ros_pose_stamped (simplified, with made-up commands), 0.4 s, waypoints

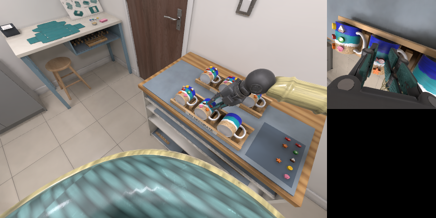R 614 39 922, 11 44 -89, -19 -87 -46, 26. Base. Camera 114 38 1438, 52 31 -80, 52 -86 0
pose: {position: {x: 0.6140, y: 0.0394, z: 0.9221}, orientation: {x: -0.966, y: 0.107, z: -0.031, w: 0.232}}
gripper: {position: 0.0259}
base: {forward: 0.0000, left: 0.0000, turn_left: 0.000}

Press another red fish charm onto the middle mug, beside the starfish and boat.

pose: {position: {x: 0.6133, y: 0.0392, z: 0.9273}, orientation: {x: -0.973, y: 0.107, z: -0.029, w: 0.201}}
gripper: {position: 0.0000}
base: {forward: -0.0001, left: 0.0000, turn_left: 0.000}
